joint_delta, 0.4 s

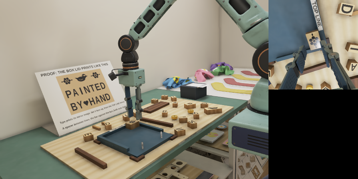R joints 1 32 21 105 -16 46 -61, 497 129 81, 0 0 -100, 100 -2 0, 38. Torso joints 295. Base. Camera -134 728 379, 70 -68 -22, -71 -70 -8

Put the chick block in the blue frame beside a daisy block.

R595421480622534445477510 B500500500
